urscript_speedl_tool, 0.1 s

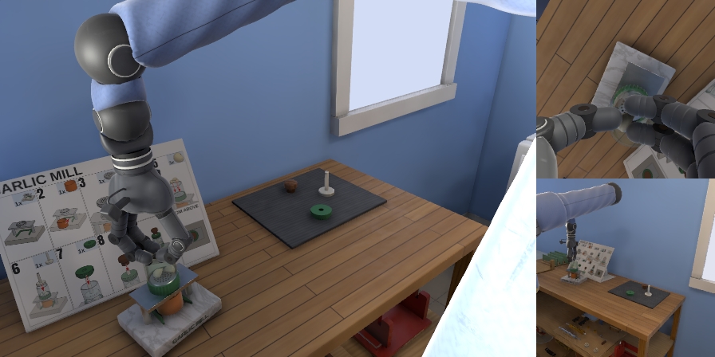R -220 416 529, 0 100 0, -94 0 34, 3, tips 0 -15 159, 15 8 159, -15 12 160. Base. Camera 583, -2 45 89, 100 5 0

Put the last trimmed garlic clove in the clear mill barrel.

speedl(in_tool([0.000, 0.000, 0.000, 0.00, 0.00, 0.00]), a=5)
rq_move(247)
set_thumb([0.000, -0.020, 0.000])
set_index([0.000, 0.014, 0.000])
set_middle([0.000, 0.016, 0.001])
set_base([0.000, 0.000, 0.00])
